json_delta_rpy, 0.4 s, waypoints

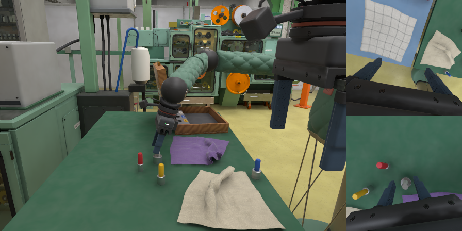R 861 129 64, 29 3 -96, 10 -99 0, 46. L 661 595 300, 0 0 -100, 0 -100 0, 110. Base. Camera 838 861 414, -5 -95 -31, -100 4 2

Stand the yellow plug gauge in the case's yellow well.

{"right": {"position": {"x": -2.0, "y": 0.1, "z": -20.0}, "rotation": {"roll": 0.0, "pitch": 0.2, "yaw": 0.0}, "grip": 0.00}, "left": {"position": {"x": -0.2, "y": -0.1, "z": 0.8}, "rotation": {"roll": 0.0, "pitch": -0.1, "yaw": 0.0}}, "base": {"forward": 0.2, "left": 0.7, "turn_left": 0.0}}
